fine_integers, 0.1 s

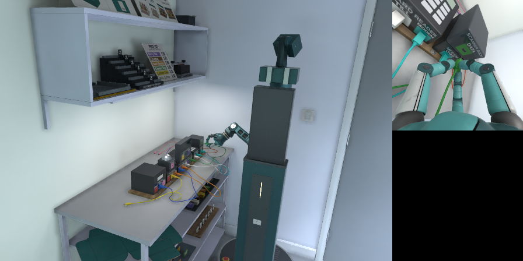R 221 481 952, 22 84 -50, 90 3 44, 12, tips 0 -16 152, 10 6 150, -14 8 152. Base. Camera -1651 -214 1671, 88 37 -30, 40 -91 4
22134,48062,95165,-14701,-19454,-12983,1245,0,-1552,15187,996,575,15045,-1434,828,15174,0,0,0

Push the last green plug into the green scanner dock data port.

21528,48757,95562,-15181,-19139,-13194,0,0,-928,14869,476,264,14729,-527,324,14683,2,0,1
